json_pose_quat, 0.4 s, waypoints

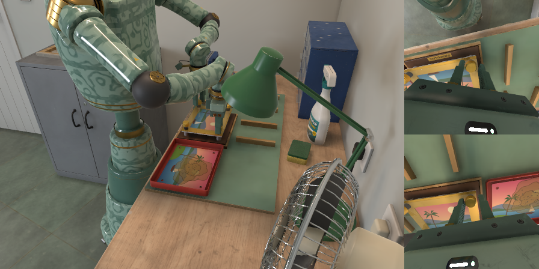R 400 -81 960, -1 1 -100, 7 -100 -1, 32. L 280 93 962, 0 -1 -100, 43 90 0, 32. Base. Camera 584 -968 1534, -22 80 -56, 97 26 -1
{"right": {"position": [0.400, -0.081, 0.960], "rotation": [0.006, -0.999, -0.035, 0.007], "gripper": 0.032}, "left": {"position": [0.280, 0.093, 0.962], "rotation": [0.003, 0.219, 0.976, -0.003], "gripper": 0.032}, "base": [0.000, 0.000, 0.000]}

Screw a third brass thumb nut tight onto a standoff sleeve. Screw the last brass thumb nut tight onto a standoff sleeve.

{"right": {"position": [0.400, -0.081, 0.961], "rotation": [0.008, -0.865, -0.501, 0.005]}, "left": {"rotation": [0.001, -0.212, 0.977, -0.005]}}
